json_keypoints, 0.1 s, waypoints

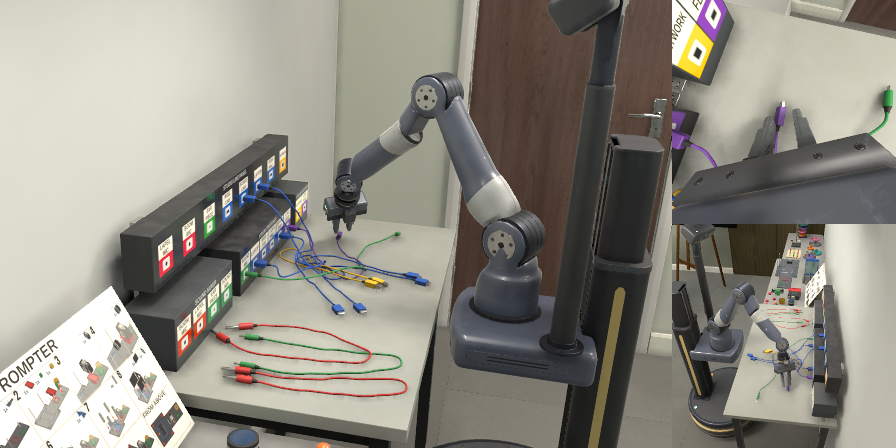R 521 -308 41, 18 -51 -84, -85 -51 13, 27. Base. Camera 92 1609 758, 21 -92 -34, -97 -24 3
{"arm": {"points": [499.3, -246.3, 141.6, 541.2, -296.0, 38.0, 500.8, -320.0, 44.0]}, "base": [0.0, 0.0, 0.000]}

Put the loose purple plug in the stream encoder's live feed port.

{"arm": {"points": [558.6, -245.4, 143.2, 559.7, -303.9, 35.8, 515.3, -312.2, 50.3]}, "base": [0.1, 0.2, 0.001]}
